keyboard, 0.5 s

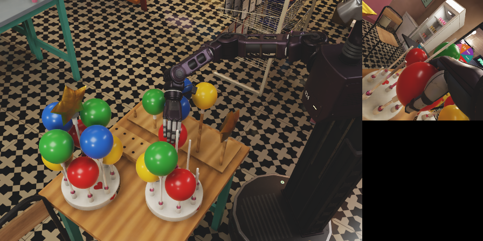R 17 948 805, -8 94 -33, 7 -32 -94, 81, tips 13 -10 103, 18 91 103, 3 91 105, -11 88 103, -24 86 87. Base. Camera 1204, 3 74 67, 100 -4 0

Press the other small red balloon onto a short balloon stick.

> d1 f12 s1 x4
